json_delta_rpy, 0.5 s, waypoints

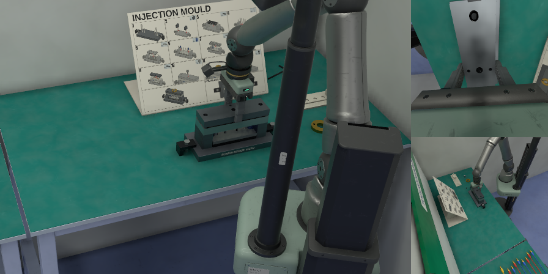R 366 267 111, 0 0 -100, 87 49 1, 58. Base. Camera -1151 245 1173, 79 5 -61, 11 -99 7

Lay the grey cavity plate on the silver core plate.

{"arm": {"position": {"x": -0.1, "y": 0.2, "z": -1.6}, "rotation": {"roll": 0.2, "pitch": 0.0, "yaw": 0.1}, "grip": 0.43}}
